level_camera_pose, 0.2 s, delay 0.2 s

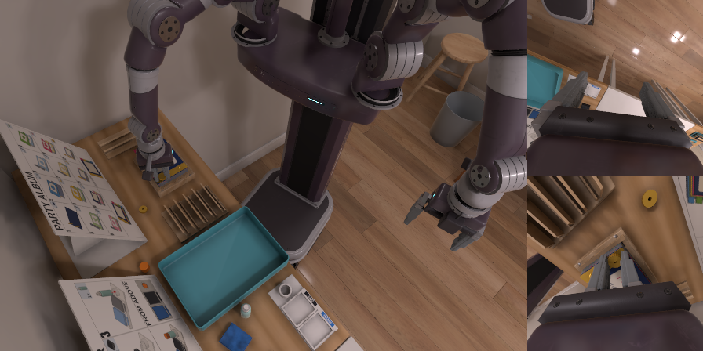R -265 899 581, 0 100 0, -98 0 -21, 23. L 399 656 304, 0 100 0, 82 0 -57, 94. Base. Camera 1765, 5 83 55, 100 -6 0
R434725395500600500402500479023 L600664326500600500582500443094 B500500500

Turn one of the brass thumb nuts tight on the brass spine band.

R434725395500600501405500530000
